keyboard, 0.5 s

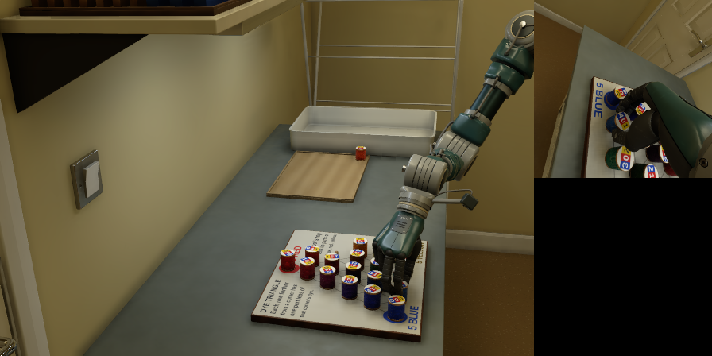R 237 655 1074, -3 100 -4, -63 -5 -78, 26, tips 14 27 124, 24 67 125, 6 68 125, -10 43 56, -22 41 51. Base. Camera 708, -1 37 93, 100 4 0

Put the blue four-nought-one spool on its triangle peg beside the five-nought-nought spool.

> a4 r46 w12 e4 z9 thumb 0 -7 0 index 0 6 0 middle 0 5 1
